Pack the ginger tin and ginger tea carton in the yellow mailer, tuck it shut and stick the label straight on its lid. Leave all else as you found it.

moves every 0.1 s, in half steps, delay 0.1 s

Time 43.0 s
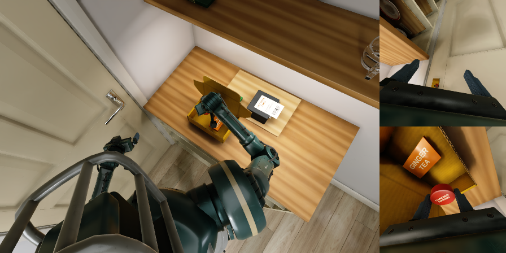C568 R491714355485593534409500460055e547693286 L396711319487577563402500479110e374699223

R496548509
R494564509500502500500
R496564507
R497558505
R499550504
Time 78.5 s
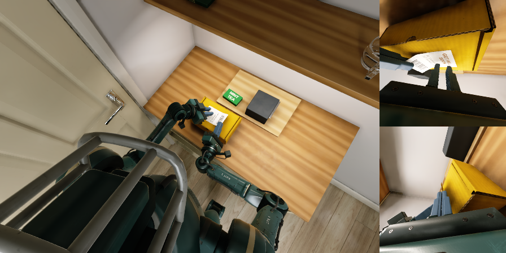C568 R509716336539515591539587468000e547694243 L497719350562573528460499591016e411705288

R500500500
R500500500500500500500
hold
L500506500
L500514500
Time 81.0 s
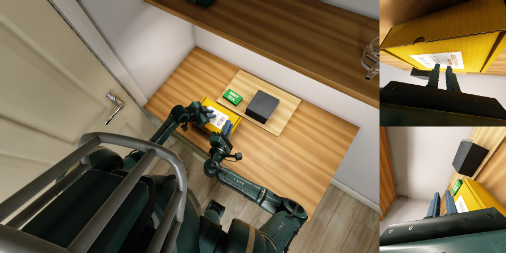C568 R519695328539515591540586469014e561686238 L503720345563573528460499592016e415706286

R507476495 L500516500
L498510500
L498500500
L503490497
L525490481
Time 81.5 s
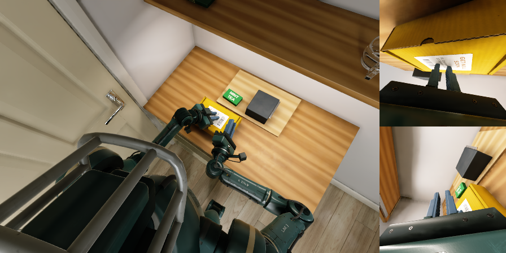C568 R521691327539515591540586469014e563685237 L504721345563573528460499592016e415706286

L546496467
L537510473
L512520490
L500516498
L498510500
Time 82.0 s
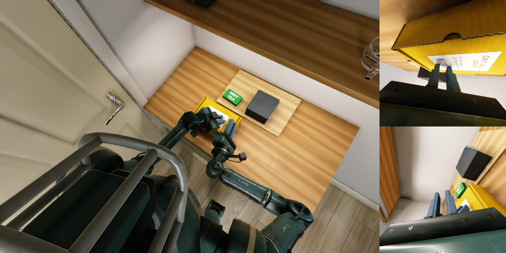C568 R521691327539515591540586469014e562685237 L511721340563572528460499592016e419706284

L498500500
L498490500
L498488500
hold
hold
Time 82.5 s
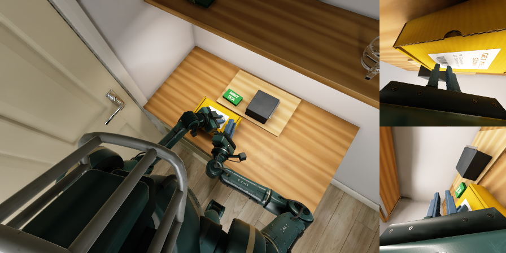C568 R521691327539515591540586469014e562685237 L511719340563573528460499592016e420706284

hold
R500494500500500500540 L498480502500500500540
R500486498500500500540 L494456501500500500540
R499478496500500500540 L480440499500500500540
R497472495500500500533 L465434500e498498510
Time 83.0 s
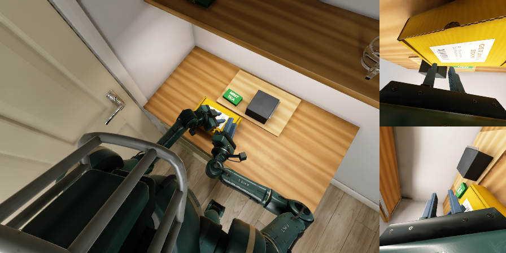C568 R521689327539515591540586469032e563685237 L510713340563573528460499592033e420705285

R497468495 L451434501
R497466495 L445438500
R497470495 L445442500
R499472496 L447442500
R499478496 L457452501
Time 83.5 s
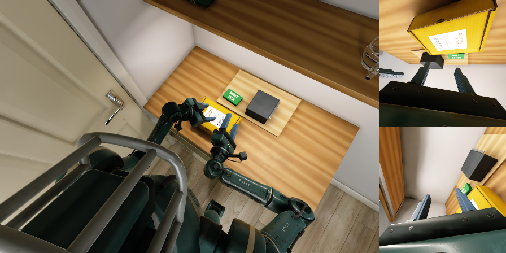C568 R520680325539515591540586469060e563684239 L495694340563573528460499592060e417704290

R498486498 L467466501500498500500
R500494500 L482484500
L494494501
hold
hold
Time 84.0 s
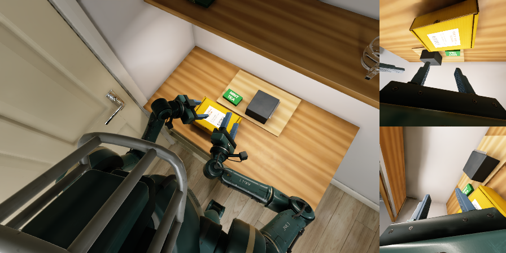C568 R520678325539515591540586469060e563683240 L490690340562573529460498592060e415704292

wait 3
R498502498
hold
R498500500
hold
hold
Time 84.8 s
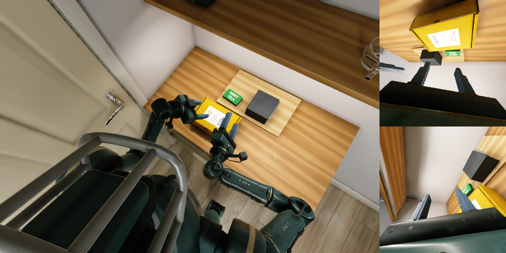C568 R519678325539515591540586469060e563684240 L490690340562573529460498592060e416704292

hold
hold
hold
hold
hold
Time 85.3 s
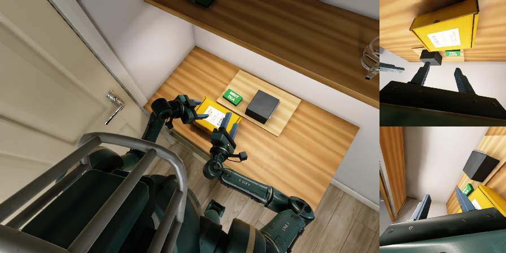C568 R520678325539515591540586469060e563684240 L490690340562573529460499592060e416704292

done
